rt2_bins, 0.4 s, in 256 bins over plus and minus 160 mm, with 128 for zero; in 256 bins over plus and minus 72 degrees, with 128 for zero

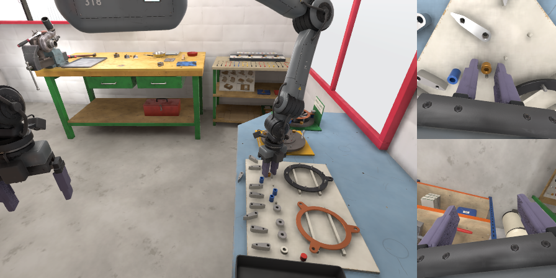R 308 -243 259, 0 0 -100, 0 100 0, 94. L 150 434 30, 0 0 -100, -9 100 0, 28. Base. Camera 753 -5 613, -82 25 -52, 30 95 -1

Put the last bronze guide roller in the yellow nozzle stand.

0 128 128 128 128 128 128 0 128 128 128 128 128 128 254 128 128 128
